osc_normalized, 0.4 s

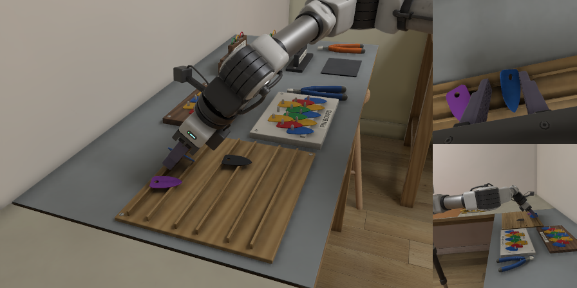R 863 143 833, 61 -8 -79, -12 -99 1, 40. Camera 598 741 1230, 26 -83 -50, -96 -28 -4

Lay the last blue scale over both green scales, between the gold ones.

[0.000, 0.000, -0.005, 0.000, 0.000, 0.000, 0.44]
